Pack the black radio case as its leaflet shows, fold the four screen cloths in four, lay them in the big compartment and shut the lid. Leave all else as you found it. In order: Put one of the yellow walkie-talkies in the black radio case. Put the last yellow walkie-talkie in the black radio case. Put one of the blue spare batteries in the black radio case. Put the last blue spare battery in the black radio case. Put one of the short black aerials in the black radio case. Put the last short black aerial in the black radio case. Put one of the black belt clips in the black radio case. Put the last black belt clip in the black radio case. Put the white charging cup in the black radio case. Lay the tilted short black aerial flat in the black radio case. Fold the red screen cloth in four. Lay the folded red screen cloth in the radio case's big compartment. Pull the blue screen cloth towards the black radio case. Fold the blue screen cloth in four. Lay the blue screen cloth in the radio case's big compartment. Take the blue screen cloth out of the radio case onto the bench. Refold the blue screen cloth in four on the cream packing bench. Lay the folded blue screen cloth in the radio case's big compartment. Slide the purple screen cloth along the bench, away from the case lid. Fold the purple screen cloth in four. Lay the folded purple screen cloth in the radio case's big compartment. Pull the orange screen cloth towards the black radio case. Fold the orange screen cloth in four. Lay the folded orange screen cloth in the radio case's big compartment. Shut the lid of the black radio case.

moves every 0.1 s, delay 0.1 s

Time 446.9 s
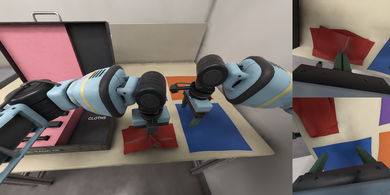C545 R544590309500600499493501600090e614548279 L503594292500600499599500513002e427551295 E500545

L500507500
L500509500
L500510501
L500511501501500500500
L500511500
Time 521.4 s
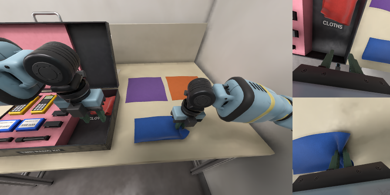C545 R538605304495600500599505509010e614555279 L454579297500600501600500506046e381533274 E500545

R500504500500500500495
R500504499500500500495
R500504499500500500495
hold
hold
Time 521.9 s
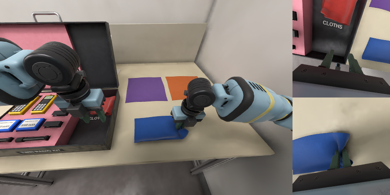C545 R538605304495600500599505509009e614555279 L454579297500600501600500506046e381533274 E500545

R498499500500500499500
R496497500
R494493500500500498500
R493489499500501498500
R492486499500501498500
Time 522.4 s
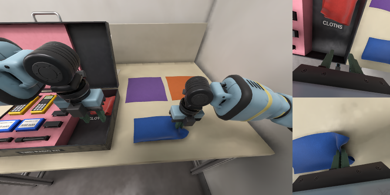C545 R536602304498600500600502509004e611554281 L454579297500600500600500506046e381533274 E500545

R491486499499500498490
R490486500499500498500
R489487500
R489488499
R488488499
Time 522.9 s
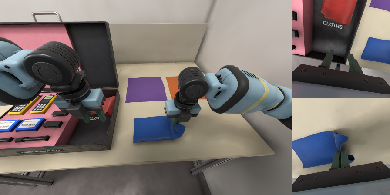C545 R530595303500600499600500508003e605550285 L454579297500600500600500506046e381533274 E500545

R487488500
R487489499
R487490499
R485492499
R484494499
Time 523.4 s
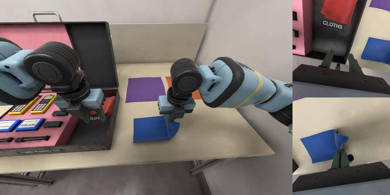C545 R523589303500600499600500508003e598548289 L454579297500600500600500506046e381533274 E500545

R484496499
R485499499
R487501499e490497504
R490501500
R492501500
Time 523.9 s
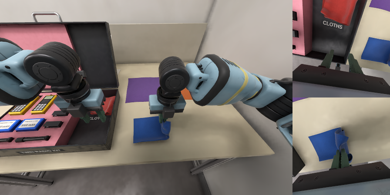C545 R516588302501600499600499508003e591547292 L454580297500600501600500506046e381533274 E500545

hold
hold
R500500500
hold
hold
R497501500
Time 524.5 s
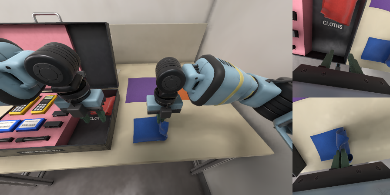C545 R514589302500600499600500508003e590547292 L454580297500600500600500506046e381533274 E500545

R493503499
R489505499501500500500
R487506499
R487508500
R487510500500500501500
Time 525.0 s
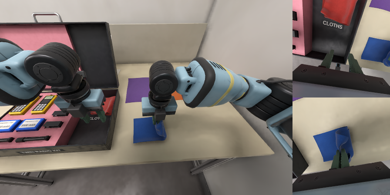C545 R509592302501600500600499508003e585548294 L454580297500600500600500506046e381533274 E500545

R487511499
R487511499
R488511499
R488512499
R489511499
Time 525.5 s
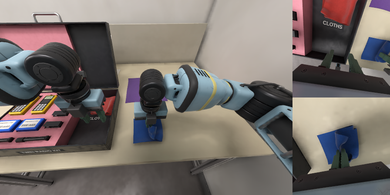C545 R502598302500600500600500508003e579552295 L454580297500600500600500506046e381533274 E500545

R491510499
R493508499
R495506500
R497503500
hold
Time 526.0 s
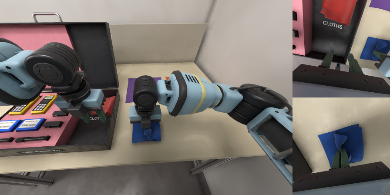C545 R499602301500600500600500508003e576554295 L454580297500600500600500506046e381533274 E500545

hold
R500500500500500500540
R500500500500500500540
R500500500500500500540
R500500500500500500535
hold
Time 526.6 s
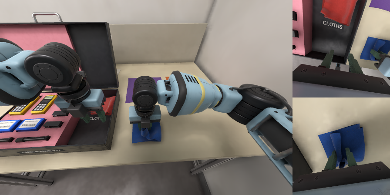C545 R498602301500600500600500508043e576554295 L454580297500600500600500506046e381533274 E500545

hold
hold
hold
R494496500500500500503
R488492499500500500507
R487485499
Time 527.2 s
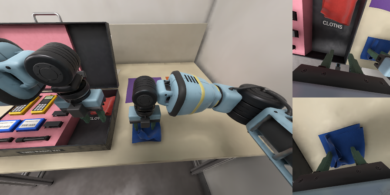C545 R497601301500600500600500508063e573553295 L454580297500600500600500506046e380533274 E500545

R489479500500500500504e488485503
R496476502 L500500500
R504477504500500500503
R515484510
R523492516500500500503
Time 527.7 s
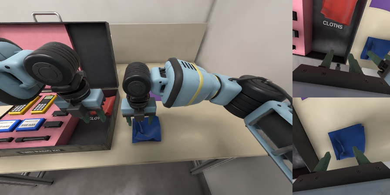C545 R495589302500600500600500508070e573547296 L454580297500600501600500506046e381533274 E500545

R527496518
R528496518500501499504
R529497518
R528497518500501500503
R528498518
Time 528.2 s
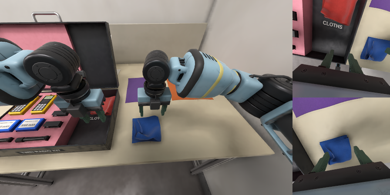C545 R510587312500600500600500507080e585546294 L454580297500600501600500506046e381533274 E500545

R527498519
R524500522e513496496
R522502525500500499504
R521503526
R520504526
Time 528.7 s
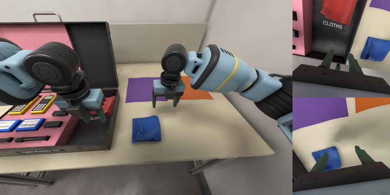C545 R523586324500600500600500507084e592545291 L454580297500600500600500506046e381533274 E500545

R520504526
R520503526500500500503
R520503527
R520504526
R519504524
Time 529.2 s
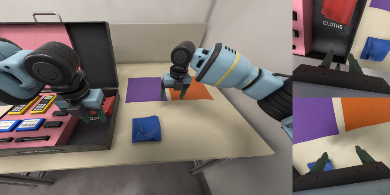C545 R534588338500600499600500507087e594546291 L454580297500600501600500506046e381533274 E500545

R516503521501500499503
R512502517
R509501512
R505500506
R502500502
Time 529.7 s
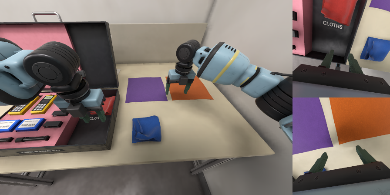C545 R541589347500600500600500507090e593546291 L454580297500600500600500506046e381533274 E500545

hold
hold
L507501501
L514501501
L522502502
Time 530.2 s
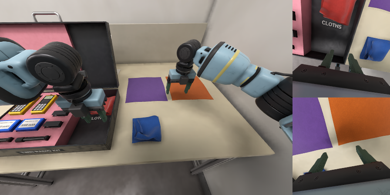C545 R541589348501600500600499507090e593546291 L457580297500600500600500506046e383533276 E500545

L527502503
L530502503499499500500
L531502503
L532503504
L532503504e528496515
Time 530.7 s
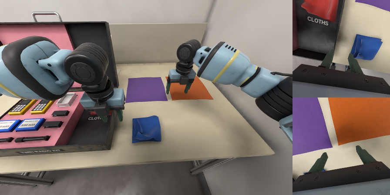C545 R541589347501600500600499507090e593546291 L473581299500600499600500507046e397533286 E500545

L532503503
L532504503
L531509503
L530511503
L529512503
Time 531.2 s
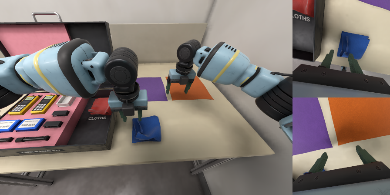C545 R541589347501600500600499507090e593546291 L490585300500600500600500507046e413533292 E500545

L529513503
L529513503
L529513503
L527512502e526504504
Re501497500 L523511502e523502502
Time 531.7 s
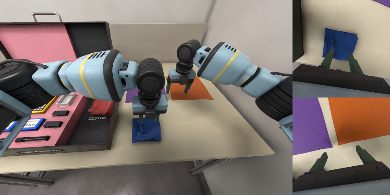C545 R541589347501600500600499507090e593546291 L505592302500600499600500507046e428537296 E500545

L518508502
L513506502
L507503501
hold
hold
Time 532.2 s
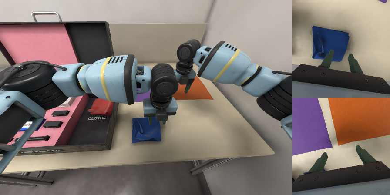C545 R541589347501600500600499507090e593545291 L511594302500600500600500507046e434538296 E500545

hold
L500503500
L500506500500501501500
L500510500500501502500
L500512500500501503500
L499514500500501503500
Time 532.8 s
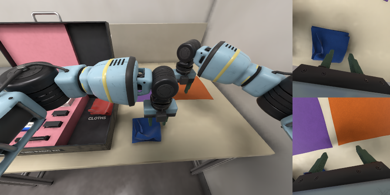C545 R541589347501600500600499507090e593545291 L511597303498600500600502506046e436540296 E500545

L499513500500501503500
L500510500500501502500
L501507500
hold
hold
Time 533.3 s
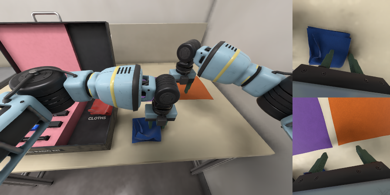C545 R541589347501600500600499507090e593545291 L511603302494600500600506504046e438542296 E500545

hold
L499501500
L499502500
L500503500
L500504500
L500504500
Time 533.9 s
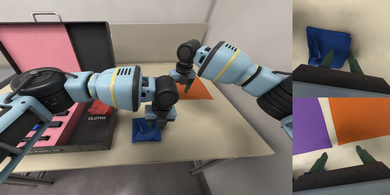C545 R541589347501600500600499507090e593545291 L511604303494600500600506504046e437543296 E500545

L500503500
L500503500
L500503500
L500503500
L500503500
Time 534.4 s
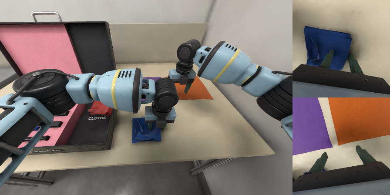C545 R541589347501600500600499507090e593545291 L511606302494600500600506504046e437544296 E500545

L500504500500500500495
hold
L500504500
hold
hold
L500503500
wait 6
R500500500
hold
hold
L500504500
hold
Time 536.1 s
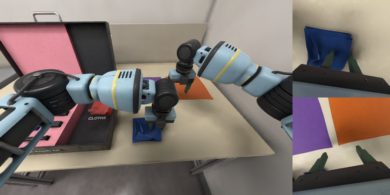C545 R541589347501600500600499507090e593545291 L511606303494600500600506504041e438544297 E500545

L500503500
hold
hold
hold
hold
L500504500
hold
L500503500
hold
hold
hold
hold
L500504500
hold
L500503500
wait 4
L500504500
hold
L500503500
hold
hold
hold
L500504500
hold
L500503500
hold
hold
hold
L500504500
hold
L500503500499500500493
hold
hold
hold
L501504500500500499495
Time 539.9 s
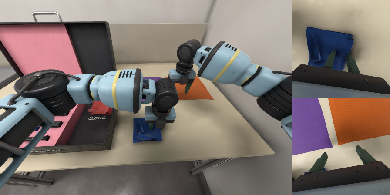C545 R541589347501600500600499507090e593545291 L511606303493600499600507504035e438544296 E500545

hold
hold
L500503500
L500503500500500500494
hold
hold
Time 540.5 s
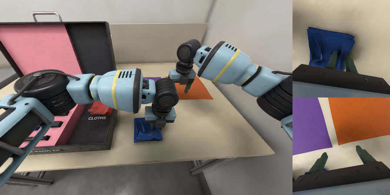C545 R541589347501600500600499507090e593545291 L511606303493600500600507504025e438544297 E500545

hold
L500503500500500499495
hold
L500504500
hold
L500503500500500500490
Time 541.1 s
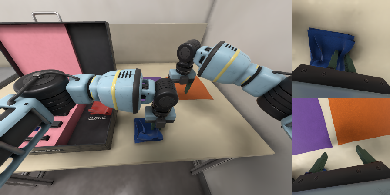C545 R541589347501600500600499507090e593545291 L511606303494600500600506504021e437544297 E500545

L500503500500500500490
L500504500499500500494
L500503500499500500494
L499504500500500500495
L499504500500500500495
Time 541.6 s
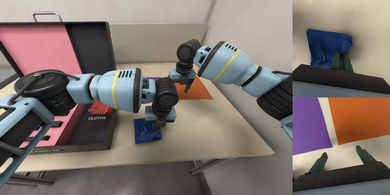C545 R541589347501600500600499507090e593545291 L511605303494600500600506504009e438544296 E500545

hold
hold
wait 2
L498496500
L497491500500499499500
L495485499500499497500
